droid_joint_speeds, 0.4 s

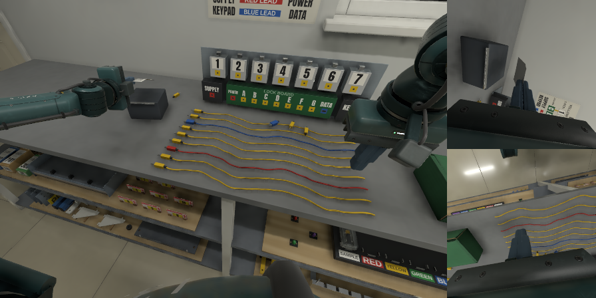R joints 131 39 -120 117 -73 72 -112, 420 -149 179, 19 0 -98, -1 100 0, 0. L joints 92 72 -106 95 1 -34 7, 636 465 166, 95 21 -22, 22 5 98, 0. Torso joints 254. Base. Head 15 43. Camera 110 21 448, 71 19 -68, 26 -97 0

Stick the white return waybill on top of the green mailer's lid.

[0.00, 0.00, 0.00, 0.00, 0.00, 0.00, 0.00, 1.00, 0.01, 0.00, 0.00, 0.00, 0.02, 0.00, -0.02, 1.00, 0.000, 0.000, 0.000, 0.000, 0.00, 0.00]
